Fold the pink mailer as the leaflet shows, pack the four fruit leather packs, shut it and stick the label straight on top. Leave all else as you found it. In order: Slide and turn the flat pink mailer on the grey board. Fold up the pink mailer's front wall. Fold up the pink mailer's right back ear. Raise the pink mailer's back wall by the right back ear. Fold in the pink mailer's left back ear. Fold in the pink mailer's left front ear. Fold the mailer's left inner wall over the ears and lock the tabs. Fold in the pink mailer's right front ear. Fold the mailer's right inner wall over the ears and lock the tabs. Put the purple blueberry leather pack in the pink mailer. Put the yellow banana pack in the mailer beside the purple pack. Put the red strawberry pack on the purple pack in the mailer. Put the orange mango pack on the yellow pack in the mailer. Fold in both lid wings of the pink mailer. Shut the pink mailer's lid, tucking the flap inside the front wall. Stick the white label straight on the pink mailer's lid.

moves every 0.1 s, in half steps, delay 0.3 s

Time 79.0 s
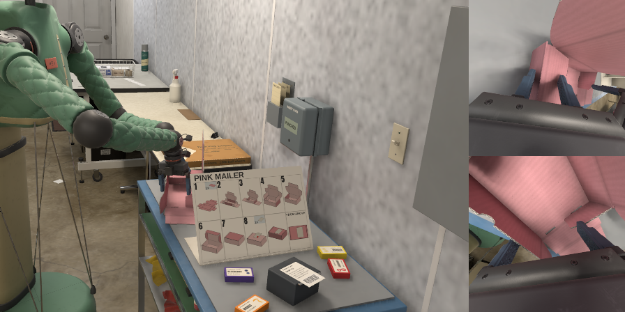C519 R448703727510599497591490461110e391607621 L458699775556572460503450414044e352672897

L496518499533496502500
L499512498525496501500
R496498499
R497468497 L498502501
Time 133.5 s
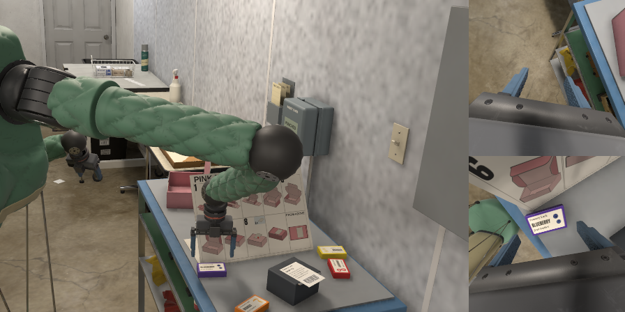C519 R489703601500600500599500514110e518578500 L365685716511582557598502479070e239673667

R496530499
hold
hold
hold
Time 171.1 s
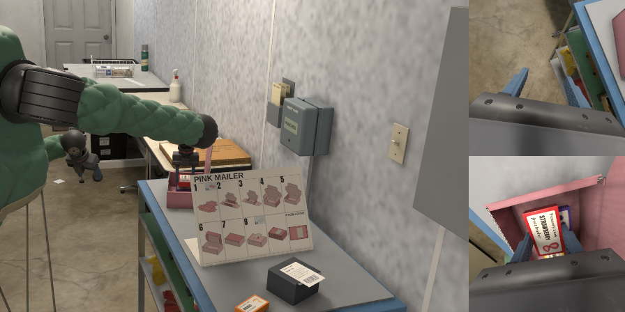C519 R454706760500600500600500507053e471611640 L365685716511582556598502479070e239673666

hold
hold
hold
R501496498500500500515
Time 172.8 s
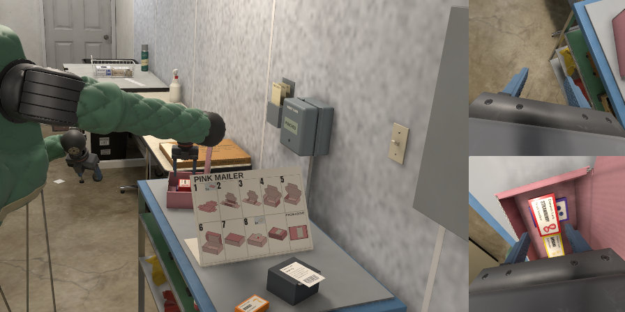C519 R453693752500600501600499504068e485603630 L365685716511582556598502479070e239673666

R486486390497510501500
R484486388497510501500e542498436
R484486389497510501500e540494435
R484486388497512501500e537498432
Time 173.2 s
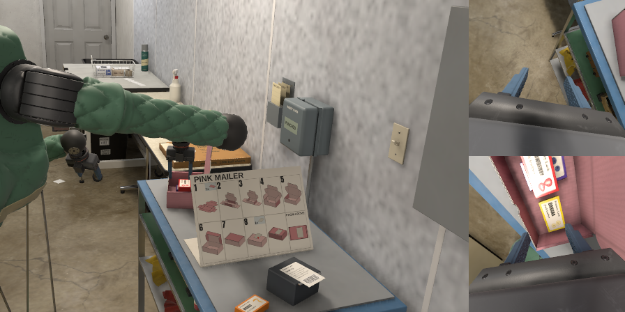C519 R451689729500600501600500496068e499602612 L365685716511582556598502479070e239673666

R484488388497512501500e532500435
R485488390500510500500e531498432
R484486388500510500500e529496430
R484486389497510501500e527496431
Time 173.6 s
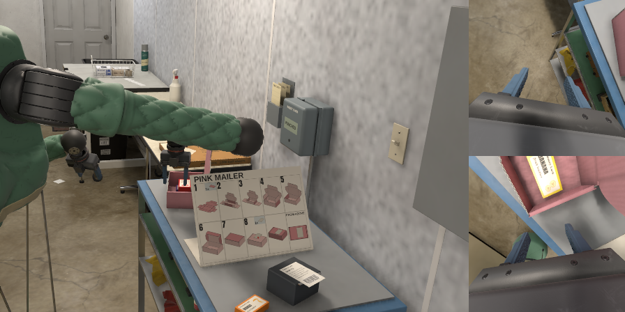C519 R448686705500600501599500488068e509600595 L365685716511582556598502479070e239673666

R484486389497510501500e524494432
R484486389497510501500e520496433
R483486391498510499500e519496430
R483486391500512500500e517492428
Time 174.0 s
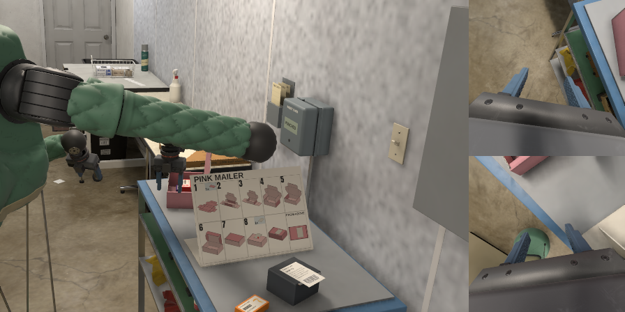C519 R445683684500600501598500481068e514598582 L365685716511582557598502479070e239673666

R488486389499512502500e515490423
R496488389497510501500e514488418
R512494392498510499500e513484409
R532500401500512500500e509476402
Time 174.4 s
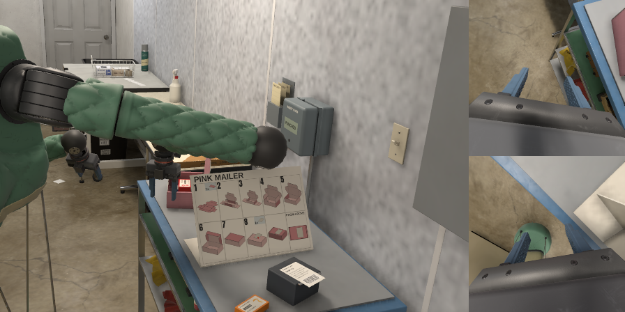C519 R442680658500600501596500472068e520596560 L365685716511582556598502479070e239673666

R549506407500512500500
R562510413498510499500
R569514417498510499500
R570512422500510500500
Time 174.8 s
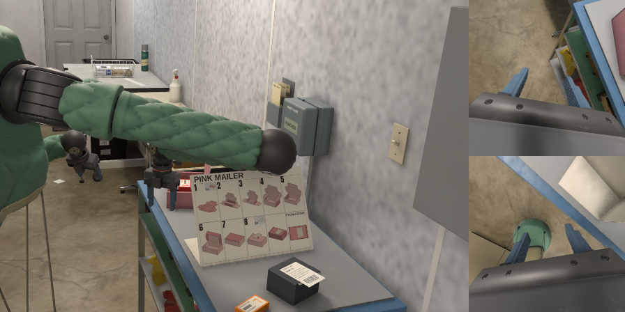C519 R447679635500600501593500464068e523590537 L365685716511582557598502479070e239673666

R571514418500512500500
R570512420500510500500
R570512420498510499500
R570512420498510499500
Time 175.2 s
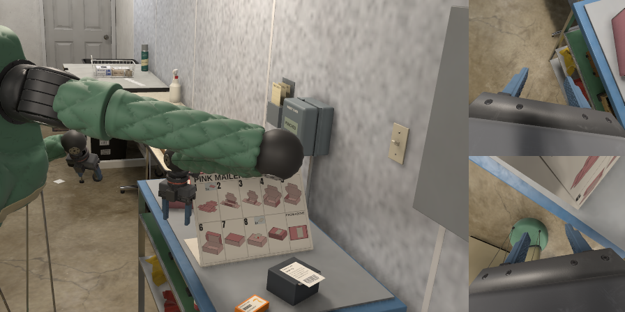C519 R462683617500600501590500457068e520582512 L365685716511582556598502479070e239673666

R570514420500510500500
R570512422500512500500
R572512421500512500500
R570512422501510498500
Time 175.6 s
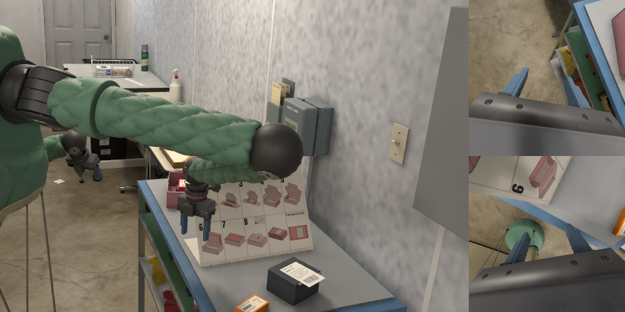C519 R478686600500600500587500450068e515573492 L365685716511582557598502479070e239673666

R570512420501510498500e472472443
R570512422500510500500
R570510422500510500500
R571512418498510499500
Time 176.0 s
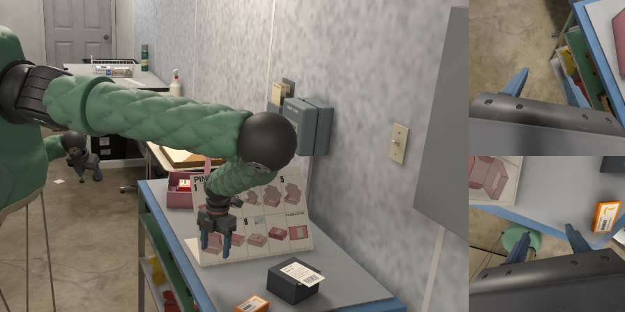C519 R495690582500600500582500443068e508564476 L365685716511582557598502479070e239673667

R570512422498510499500
R570512422501510498500
R554508438501508498500e485490480
R523502470
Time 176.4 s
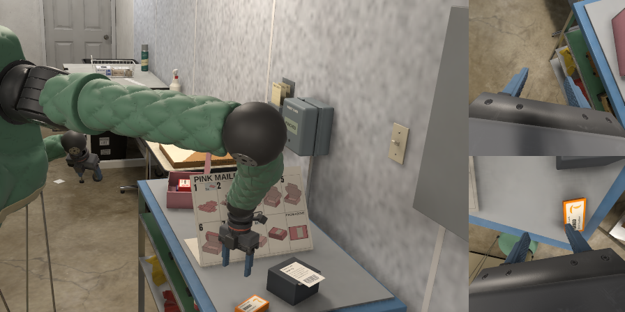C519 R511693565500600500578500437068e502557467 L365685716511582557598502479070e239673667

hold
hold
hold
hold
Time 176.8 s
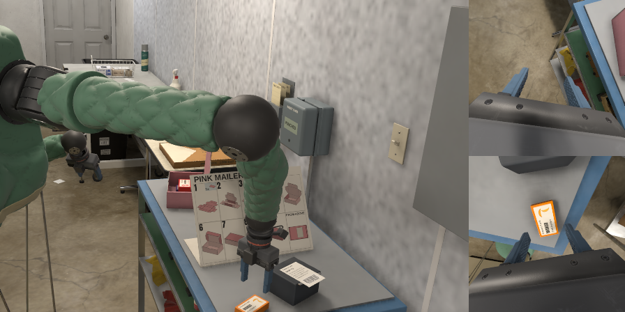C519 R520695555500600501575500434068e500555463 L365685716511582557598502479070e239673667

hold
R496496499
hold
hold
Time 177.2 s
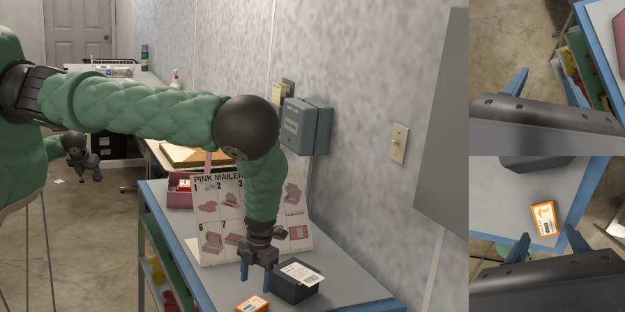C519 R520695555500600500575500434068e500555463 L365685716511582557598502479070e239673667

R496528499500500500510
R496560499
R498568499
R498558499
R496548499
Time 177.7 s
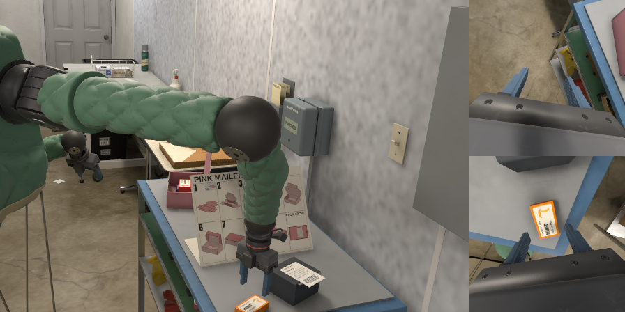C519 R520702555500600500575500434078e502557467 L365685716511582557598502479070e239673666

R494540498
R497520497
hold
R498496499
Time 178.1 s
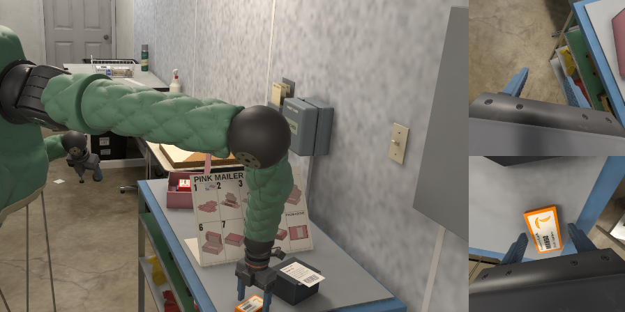C519 R519714555500600500575500433078e507562474 L365685716511582557598502479070e239673667

hold
R498496499500500500460
R498496499500500500460
R498498499500500500460
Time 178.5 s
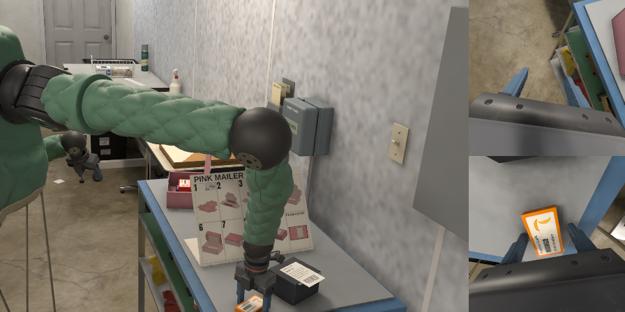C519 R519715555500600500575500434078e507563474 L365685716511582557598502479070e239673666

hold
hold
hold
R496496499500500500460
R496496499500500500490
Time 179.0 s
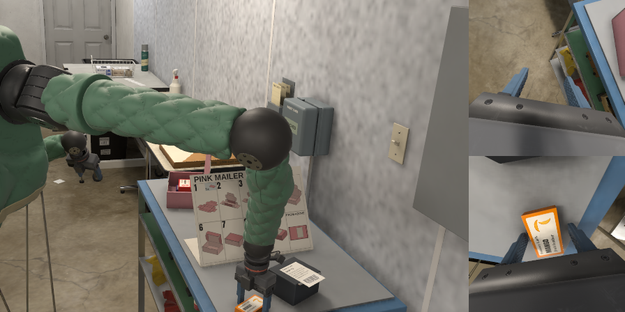C519 R520715555500600500575500434078e507563475 L365685716511582557598502479070e239673667

R498488499500500500490
R498450499500500500490
R496412501e473470455
R483398513e471472455
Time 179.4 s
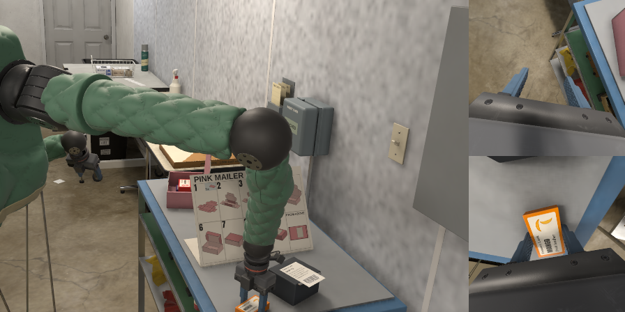C519 R519714555500600500575500434053e507562474 L365685716511582557598502479070e239673667

R468404527500496500500e480482472
R449428546500492500500e496498494
R433448562500490500500
R426458571500490500500
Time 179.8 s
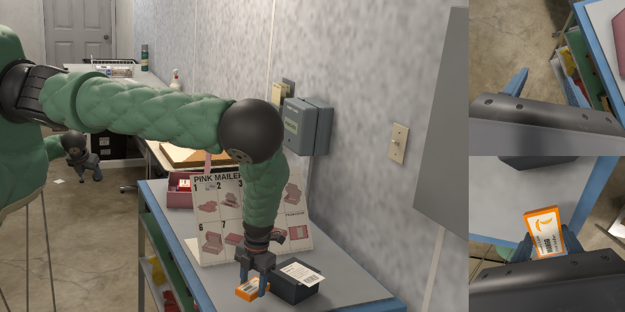C519 R516695558500600500575500434053e501556465 L365685716511582557598502479070e239673666

R426462566500490500500
R426460566500488500500
R424460566500490500500
R421460567500490500500
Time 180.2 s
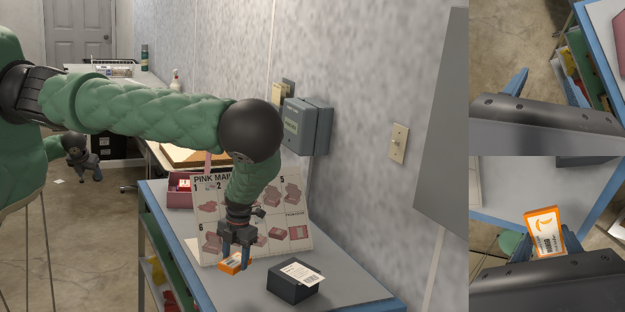C519 R502685572500600500580500440053e503558468 L365685716511582556598502479070e239673667

R426460566500490500500
R425460568500488500500
R425460568502488501500
R426460566502490501500
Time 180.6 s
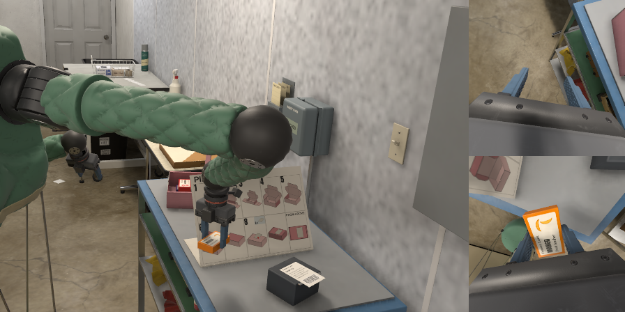C519 R486677587500600500585500447053e509564478 L365685716511582557598502479070e239673667

R426460566499490502500
R423460567500490500500
R423460567500490500500e532536603
R426460564500490500500e527532604
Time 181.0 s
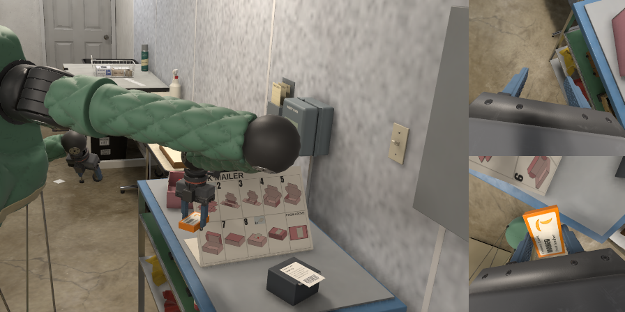C519 R470669602500600500589500454053e515572492 L365685716511582557598502479070e239673667

R423458569500488500500e525536616
R422462571500488500500e520536626
R431468576500488500500e515532627
R449482584500488500500e508530625
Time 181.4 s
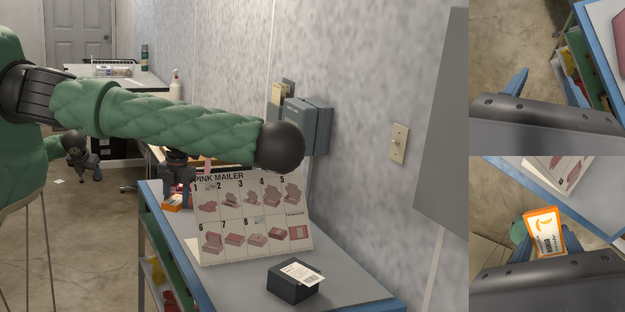C519 R454661617500600500592500461053e521579514 L365685716511582557598502479070e239673667

R470498593500488500500e502528616
R489514599502488501500e497524604
R504526598502490501500
R511530596502490501500
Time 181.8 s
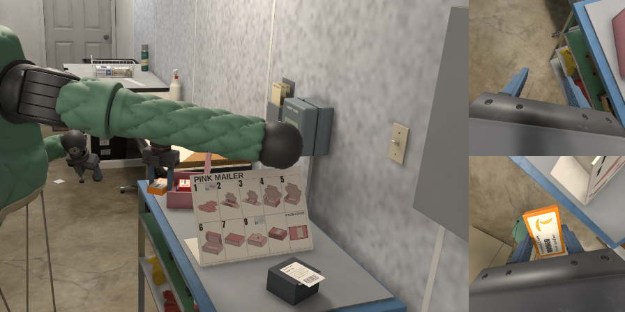C519 R443657636500600500595500470053e523586541 L365685716511582557598502479070e239673666

R513530597500490500500
R512530599501490498500
R512532599503488499500e481520584
R512532599503488499500e480516582
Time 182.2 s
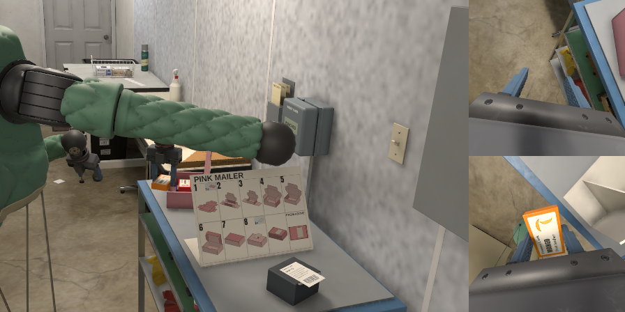C519 R445664657499600499597501478053e521591559 L365685716511582557598502479070e239673667

R514530599503490499500e476520580
R513532597503490499500e471522581
R513532597503490499500e469522580
R514530597503490499500e464524583
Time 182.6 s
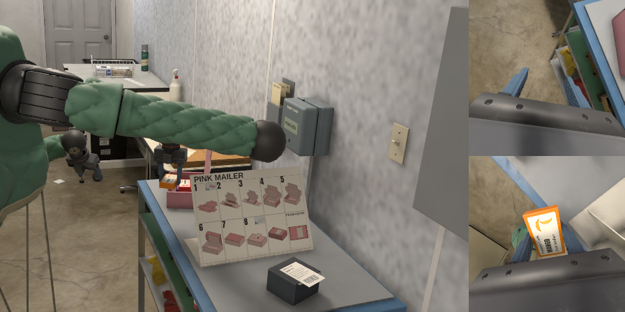C519 R448672680500600500599500486053e517595576 L365685716511582557598502479070e239673666

R514532597500490500500e463522582
R513532597500488500500e458520583
R512532599503488499500e454522584
R513530595503490499500e450524581
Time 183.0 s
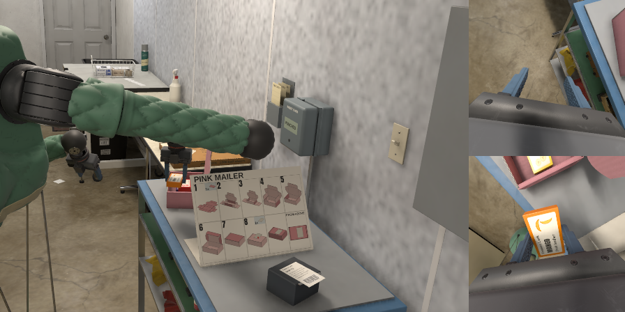C519 R451680701499600499600501494053e510599592 L365685716511582557598502479070e239673666

R515530595503490499500e445524583
R515530595503490499500e441522584
R513528588503490499500e440520579
R508516553e457516553
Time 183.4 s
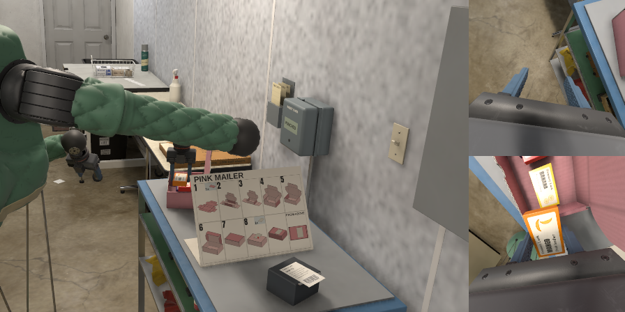C519 R454687723499600499600501502053e501603609 L365685716511582557598502479070e239673666

R505502516e479508525
R503496497
hold
hold
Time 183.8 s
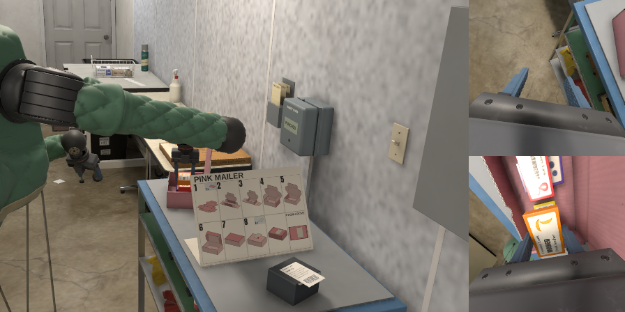C519 R456692736499600500600501507053e494605618 L365685717511582556598502479070e239673666

hold
R501500498
hold
hold
